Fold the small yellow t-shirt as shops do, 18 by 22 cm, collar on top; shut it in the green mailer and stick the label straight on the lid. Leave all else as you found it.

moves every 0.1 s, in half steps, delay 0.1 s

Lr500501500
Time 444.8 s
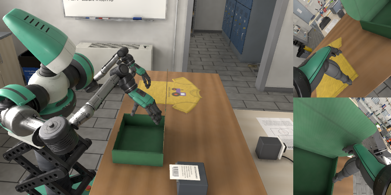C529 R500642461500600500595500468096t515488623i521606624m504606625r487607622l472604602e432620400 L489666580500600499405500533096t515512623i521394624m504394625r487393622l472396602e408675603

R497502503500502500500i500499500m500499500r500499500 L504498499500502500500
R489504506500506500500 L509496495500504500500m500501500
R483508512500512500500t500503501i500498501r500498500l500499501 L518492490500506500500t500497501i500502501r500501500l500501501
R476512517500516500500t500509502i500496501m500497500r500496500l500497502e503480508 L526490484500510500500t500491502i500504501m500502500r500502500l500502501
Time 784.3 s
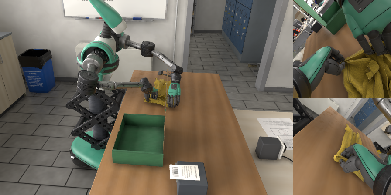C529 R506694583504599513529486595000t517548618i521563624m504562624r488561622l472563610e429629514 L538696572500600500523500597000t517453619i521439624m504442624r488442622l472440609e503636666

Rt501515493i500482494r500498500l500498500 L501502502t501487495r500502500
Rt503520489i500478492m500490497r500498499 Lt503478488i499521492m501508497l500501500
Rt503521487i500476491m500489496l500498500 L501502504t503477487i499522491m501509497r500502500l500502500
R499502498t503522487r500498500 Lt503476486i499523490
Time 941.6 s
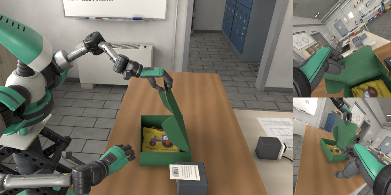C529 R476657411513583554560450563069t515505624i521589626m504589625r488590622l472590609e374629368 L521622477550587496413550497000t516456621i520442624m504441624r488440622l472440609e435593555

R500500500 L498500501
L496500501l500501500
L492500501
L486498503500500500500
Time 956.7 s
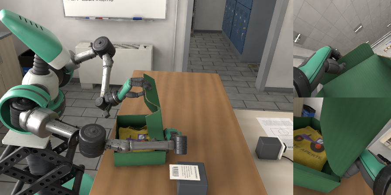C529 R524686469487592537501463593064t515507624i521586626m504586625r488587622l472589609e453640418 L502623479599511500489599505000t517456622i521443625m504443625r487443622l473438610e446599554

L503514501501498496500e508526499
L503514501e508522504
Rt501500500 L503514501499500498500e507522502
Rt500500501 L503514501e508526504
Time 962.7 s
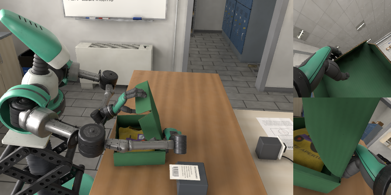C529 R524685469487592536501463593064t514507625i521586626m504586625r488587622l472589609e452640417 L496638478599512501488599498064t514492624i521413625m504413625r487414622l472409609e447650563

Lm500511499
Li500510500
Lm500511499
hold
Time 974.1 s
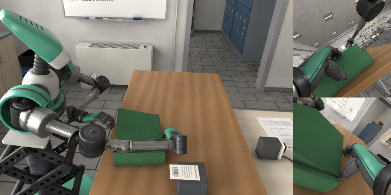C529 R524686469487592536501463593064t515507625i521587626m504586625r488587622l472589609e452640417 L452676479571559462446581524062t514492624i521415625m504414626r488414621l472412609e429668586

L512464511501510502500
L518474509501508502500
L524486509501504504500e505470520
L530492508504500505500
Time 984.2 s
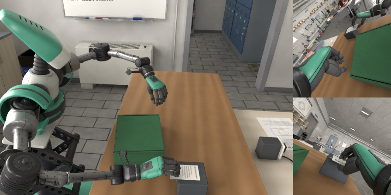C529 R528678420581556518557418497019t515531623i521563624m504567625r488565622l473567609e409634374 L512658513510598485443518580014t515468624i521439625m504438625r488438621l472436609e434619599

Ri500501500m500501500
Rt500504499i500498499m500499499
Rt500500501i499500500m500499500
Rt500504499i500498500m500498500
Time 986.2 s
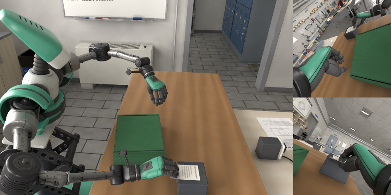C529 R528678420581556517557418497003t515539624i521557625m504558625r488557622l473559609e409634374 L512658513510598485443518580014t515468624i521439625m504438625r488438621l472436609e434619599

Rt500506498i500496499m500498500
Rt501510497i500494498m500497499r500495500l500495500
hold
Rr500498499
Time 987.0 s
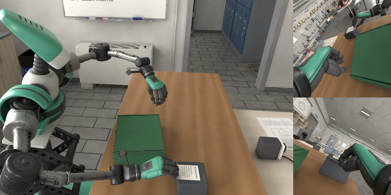C529 R528678420581556517557418498000t515542623i520554625m504557625r487556622l472554610e409634374 L512658513510598485443518580014t515468624i521439625m504438625r488438621l472436609e434619599

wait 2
R500498500
R502496499
R504490499
R506488500
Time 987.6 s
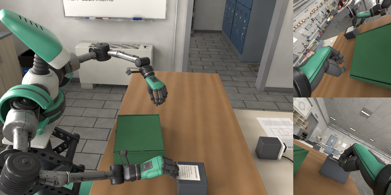C529 R528677420581556517557418498000t515542623i520554625m504556625r488556622l473553609e409634374 L512658513510598485443518580014t515468624i521439625m504438625r488438621l472436609e434619599

R506484500
R506482500t500506498
R508480499
R508480499
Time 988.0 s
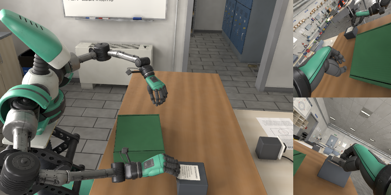C529 R530674420581556517557418497000t515543623i520555625m504555625r488554621l473553610e409633374 L512658513510598485443518580014t515468624i521439625m504438625r488438621l472436609e434619599

R506482500i500494498
R504486501
R504490501
R504494501
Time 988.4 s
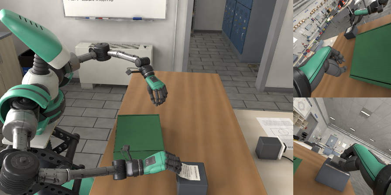C529 R531671420581556517557418497000t515543623i521555625m504555625r488554621l473553610e409633374 L512658513510598485443518580014t515468624i521439625m504438625r488438621l472436609e434619599

R503496501
hold
R500500500
hold
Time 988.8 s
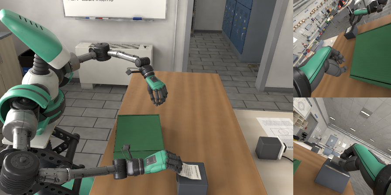C529 R531670420581556517557418497000t515543623i521554625m504556625r488554621l473553610e409633374 L512658513510598485443518580014t515468624i521439625m504438625r488438621l472436609e434619599

hold
R500494500
R500490500
R502484499
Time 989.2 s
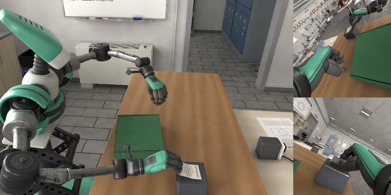C529 R531670420581556517557418497000t515543623i521554625m504556625r488554621l473553610e409633374 L512658513510598485443518580014t515468624i521439625m504438625r488438621l472436609e434619599

R503480501
R503474501
R503472501
R504470499
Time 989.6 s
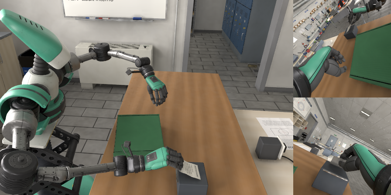C529 R532665420581556517557418497000t515543623i521554625m504556625r488554621l473553610e409632373 L512658513510598485443518580014t515468624i521439625m504438625r488438621l472436609e434619599

R504470499
R504470499
R503470501
R503472501
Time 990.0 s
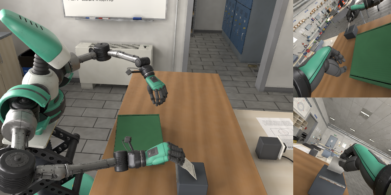C529 R533659420581556517558418497000t515543623i521554625m504556625r488554621l473553609e408631373 L512658513510598485443518580014t515468624i521439625m504438625r488438621l472436609e434619599

R503478501
R502482499
R502488499
R500492500
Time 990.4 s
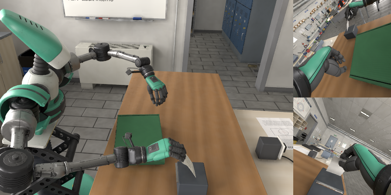C529 R533655420581556517558418497000t515543623i521554625m504556625r488554621l473553610e407630373 L512658513510598485443518580014t515468624i521439625m504438625r488438621l472436609e434619599

hold
hold
hold
B495500500
R500500500 B483500500
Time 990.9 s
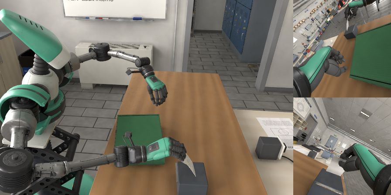C529 R533655420581556517558418497000t515543623i521554625m504556625r488554621l473553610e407630373 L512658513510598485443518580014t515468624i521439625m504438625r488438621l472436609e434619599

B467500500
R489492500499500498500 L489492500499502498500 B457500500
B456500500
B467500500
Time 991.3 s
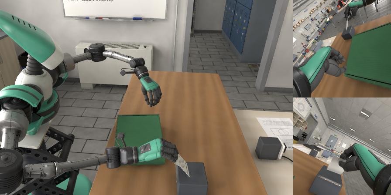C529 R523655419581556517558418497000t515543623i521554625m504556625r488554621l473553610e396630372 L502658512510598485444518581014t515468624i521439625m504438625r488438621l472436609e423619598

B484500500
hold
hold
Rt499505498
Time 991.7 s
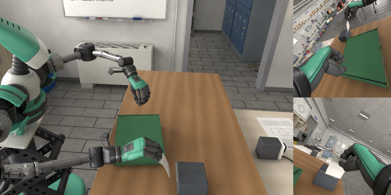C529 R512654418581556517557418497000t515543623i521554625m504556625r488554621l473553609e387630371 L491658511511598485444518581014t515468624i521439625m504438625r488438621l472436609e414619598

hold
hold
hold
hold
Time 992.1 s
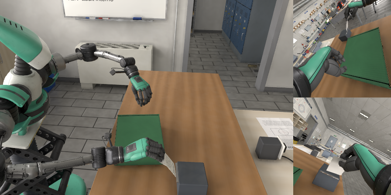C529 R513654418581556517557418497000t515543623i521554625m504556625r488554621l473553609e388630371 L492658511510598485444518581014t515468624i521439625m504438625r488438621l472436609e415619598

hold
hold
hold
R494498506 L500498500
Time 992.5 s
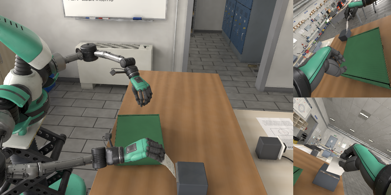C529 R514655418581556517557418497000t515543623i521554625m504556625r488554621l473553609e388630371 L493658511510598485444518581014t515468624i521439625m504438625r488438621l472436609e415619598

R493496515 L504500499
R488496525501500497500 L506502500503502501500
R484494533 L506502500
R478492541502498495500 L508500499503502501500
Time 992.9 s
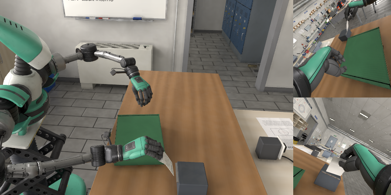C529 R512654421581556517557418497000t515543623i521554625m504556625r488554621l473553609e387630371 L493658511510598486444517581014t515468624i521439625m504438625r488438621l472436609e415619597

R477490548502498495500 L510500499503500503500
R475492551502498495500 L512502498503502503500
R475494551501498496500 L514502497503502501500
R475496551501498496500 L514502497503502501500
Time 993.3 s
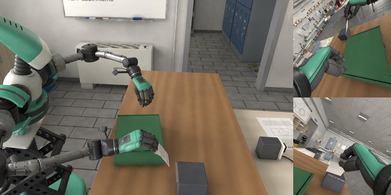C529 R508653431583553519554416496000t515543623i521554625m504556625r488554621l473553609e388630372 L495659511508599488445515582014t515468624i521439625m504438625r488438621l472436609e417619594

R475498551502498495500 L515502499504502501500
R476500553502498495500 L514502497505502502500
R476500553502498495500 L515502495t500501500m500499500r500501500l500501500
R475500551 L517502494503500501500t500496499i500502499m500501500
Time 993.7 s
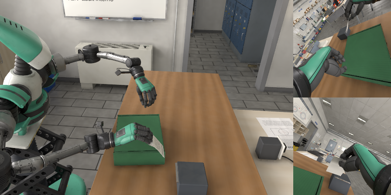C529 R503652441584550521551414496000t515543623i521554625m504556625r488554621l473553609e391631373 L498659511507599490446512583014t515468624i521439625m504438625r488438621l472436609e420619591

R473502552501498497500 L517504494503502501500t500499500i500501500
R473502552502498495500 L518502492503502503500t500496499i500502499m500501500
R476502553e531506517 L518502490503502503500t500501501i500499501
R478504552503498497500e531504515 L519502487504502501500t500498500i500501500
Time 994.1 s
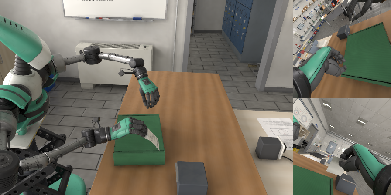C529 R498653452586547522549413496000t515543623i521554625m504556625r488554621l473553609e395633375 L502660509505600492447509584011t515466624i521440625m504439625r488439621l472437609e422620586

R478502552501498496500 L518504490504502501500t501494498i500503499m500502499
R476504553501498496500 L515504488t500501500i500499500m500500501
R478504552501500496500 L514502487503502501500i500499501m500499501
R482504553503500497500 L512502487503502503500i500498501m500500501
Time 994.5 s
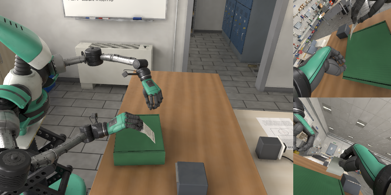C529 R493653463587544523546412495000t515543623i521554625m504556625r488554621l473553609e402635378 L505661507504600495448507585006t516462623i521442624m504440625r488439621l472437609e425620580

R484506552503498497500 L511502488503502503500
R485508554502498495500 L509504488504500501500
R487512553501498496500 L505504490504502501500
R489514548e535514534 L503504490503502503500
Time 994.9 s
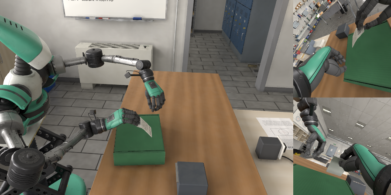C529 R490655474588541525544410494000t515543623i521554625m504556625r488554621l473553609e409639384 L508662505502600497449504586012t515466624i521440625m504440626r488439621l472437609e427620575

R494512538501500497500 L503504490503502503500
R495510529 L502504493
R496508520501500497500 L501502496
R498504511
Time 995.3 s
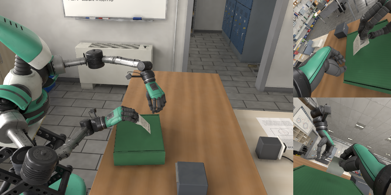C529 R488657483588540525542410494000t515543623i521554625m504556625r488554621l473553609e416642391 L508663503500600499450501587012t515466624i521440625m504440626r488439621l472437609e428620571

hold
hold
hold
R500500500 L499500498
R502502499
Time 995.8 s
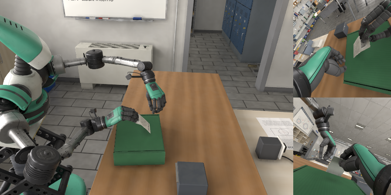C529 R488658484589539525542409493000t515543623i521554625m504556625r488554621l473553609e416643392 L509663503500600499450501587012t515466624i521440625m504440626r488439621l472437609e428620571

R502506499 L498500494
R502508499 L495500493
R502510499 L495502491
R502512499 L494504489
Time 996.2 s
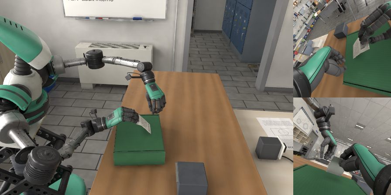C529 R488659484589539525542409493000t515543623i521554625m504556625r488554621l473553609e416644392 L508663501500600499450501587012t515466624i521440625m504440626r488439621l472437609e429620571

R500512500 L493506486
R500512500 L492506484
R498512501 L494506483
R496510499 L493506479e503492490
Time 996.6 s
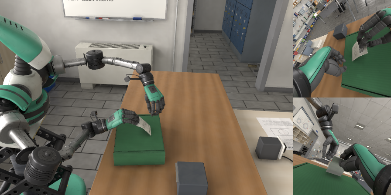C529 R489662484589539525541409493000t515543623i521554625m504556625r488554621l473553609e416645392 L507664499500600499450501587012t515466624i521440625m504440626r488439621l472437609e429620570

R492510501 L490508476
R491510499 L489508474
R492512501 L490510476
R494512500 L492512477
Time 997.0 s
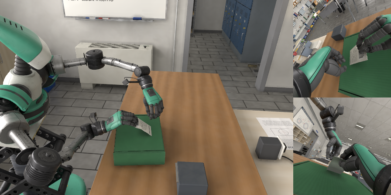C529 R487664484589539525541409493000t515543623i521554625m504556625r488554621l473553609e416646393 L505666494500600499450501587012t515466624i521440625m504440626r488439621l472437609e429620569

R494512500 L493512479
R493510498 L493512479
R493510498 L493512479
R494512500 L493514479
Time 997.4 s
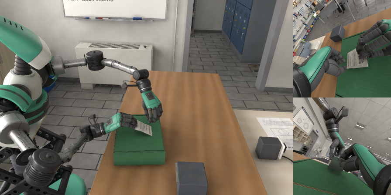C529 R486667484589539525541409493000t515543623i521554625m504556625r488554621l473553609e416647393 L503669489500600499450501587012t515466624i521440625m504440626r488439621l472437609e429620567

R496512499 L494512483
R496510501t500504499i500494498 L495510487
R496508501e504496501 L497508491
R496506501 L495506493
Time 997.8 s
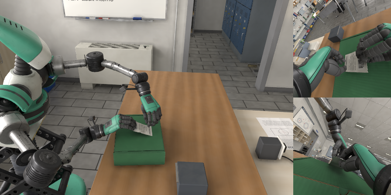C529 R485669484589539525542409493000t515543623i521554625m504556625r488554621l473553609e415648393 L502671486500600499450501587012t515466624i521440625m504440626r488439621l472437609e430622565

hold
Rt500506498m500498500l500499500 L500500500
hold
hold
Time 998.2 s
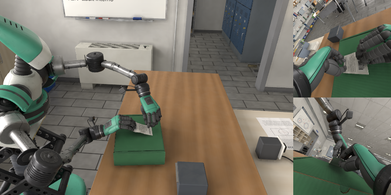C529 R485670484589539525541409493000t515543623i521553625m504556625r488554621l472553610e416648393 L502672485500600499450501587012t515466624i521440625m504440626r488439621l472437609e430622565

L497502499
R500500500 L496504495
L495508493
R500500500 L495508491
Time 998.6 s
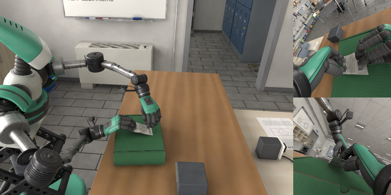C529 R485670484589539525542409493000t515543623i521553625m504556626r488554621l473552609e416648393 L502673485500600499450501587012t515466624i521440625m504440626r488439621l472437609e430622565

R502500499 L495512493
L496512495
R500500500 L497514499
R500500500 L500512500
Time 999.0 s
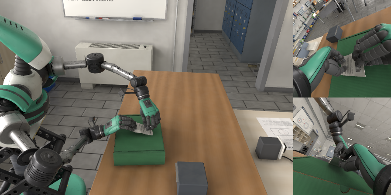C529 R485670484589539525542409493000t515543623i521553625m504556626r488554621l473552609e416648393 L501675484500600499450501587012t515466624i521440625m504440626r488439621l472437609e430623565

L500510500
R500500500 L500506500
L498504501
L498504501
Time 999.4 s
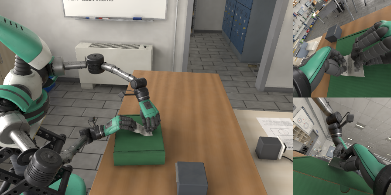C529 R485670484589539525541409493000t515543623i521553625m504556626r488554621l473552609e416648393 L501677484500600499450501587012t515467624i521440625m504440626r488439621l472437609e430624565

R500500500
hold
hold
Lt500500501m500499500
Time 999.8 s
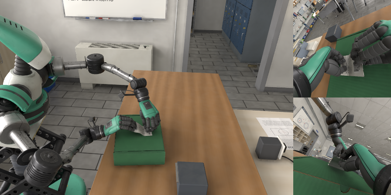C529 R485670484589539525541409493000t515543623i521553625m504556626r488554621l473552609e416648393 L501677484500600499450501587012t515467624i521440625m504440626r488439621l472437609e430625565

hold
Rt501503499i500497499
Rt500501500i500499500m500499500
R498498501t500499500i500501500m500501500r500501500l500501500 Lt500501500
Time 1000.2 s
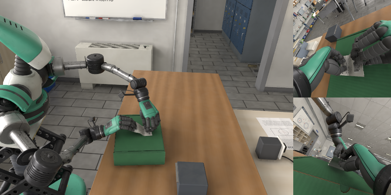C529 R485670484589539525541409493000t515542623i521554625m504556626r488554621l473552609e416648393 L501677484500600499450501587012t515466625i521440625m504439626r488439621l472437609e430624565

Rt500498500i500502500m500502500r500502500l500502500
R498498501t500500499i500500499m500501500r500501500l500501500
R496496501t500499500i500501500m500501500r500501500l500501500
R494496500t500495500i500505500m500505500r500505500l500505500
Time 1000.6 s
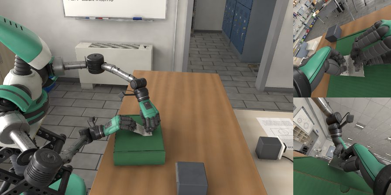C529 R485670484589539525542409494001t515540623i521555624m504557626r488556621l473554609e416648393 L501677484500600499450501587012t515466624i521440625m504439626r488439621l472437609e430624565

R489494500t501490501i500508501m500507500r500508500l500512500 L500502500
R485494499t501492500i500506501m500505500r500506500l500506500 Lt500501500
R483494500t502491500i500506501m500505500r500506501l500507500
R477494500i500504500l500506500
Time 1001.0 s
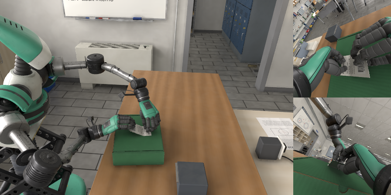C529 R483669484589539525541409493018t514529624i521562625m504563626r488562621l473562610e416648393 L501677484500600499450501587013t516467625i521440625m504439626r488439621l472437609e430624565

R470492498t502495500i500504500m500503500r500504500l500507500
R466492495i500503500m500502500r500503500
R468490492t502500499
R471488491t501501499i500502500m500502500r500502500l500502500 Lt498500500
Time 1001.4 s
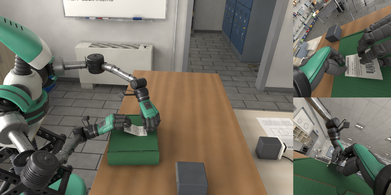C529 R478668483589539525541409494029t515522625i521566626m504566626r488567621l473569610e414648391 L501677484500600499450501587013t516467624i521440625m504439626r488439621l472437609e430624565

R478488486t501502499
R486486477i500502500m500502500r500502500
R490484472t500501500i500501500 Lt498500500
R493482468i500501500l500501500
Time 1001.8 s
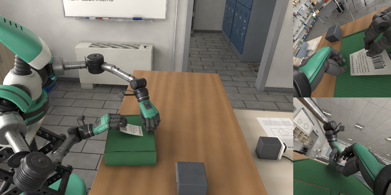C529 R473666479589539525542409494030t516523624i521568626m504568626r488569621l473571610e411647388 L501677484500600499450501587013t516467624i521440625m504439626r488439621l472437609e430625565

R495482468
R496484472
R497488478t499500501
R499492485
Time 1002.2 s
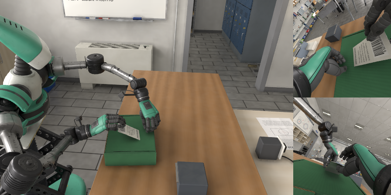C529 R472662473589539525542409494030t516524624i521569626m504569626r488569622l473571610e405644382 L501677484500600499450501587013t515467624i521440625m504439626r488439621l472437609e430625565

Re498488494 Lt498499500
Rt499501500
hold
hold
